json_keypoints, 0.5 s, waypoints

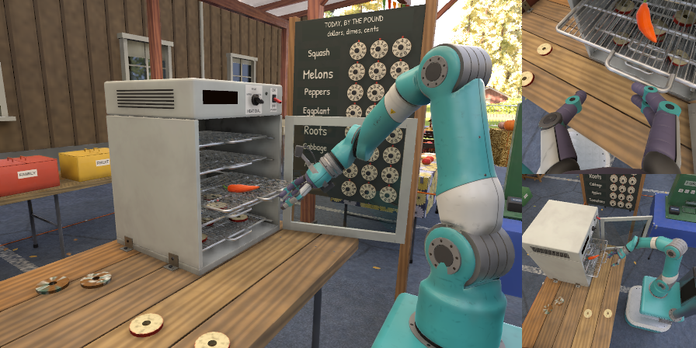R 451 -71 884, 66 39 -65, 50 -86 0, 59, tips 0 -37 122, 10 35 123, -10 37 123. Camera 48 627 1125, 55 -81 -21, -82 -57 1
{"arm": {"points": [372.6, -117.6, 961.5, 431.6, -37.3, 883.8, 471.3, -105.5, 883.6], "thumb": [0.0, -37.4, 122.5], "index": [9.7, 35.4, 122.8], "middle": [-9.7, 36.6, 123.3]}}

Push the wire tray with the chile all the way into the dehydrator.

{"arm": {"points": [462.3, -117.2, 961.2, 521.5, -36.3, 883.8, 561.9, -106.2, 883.8], "thumb": [0.0, -37.6, 122.0], "index": [9.7, 38.3, 124.0], "middle": [-9.7, 36.7, 123.1]}}
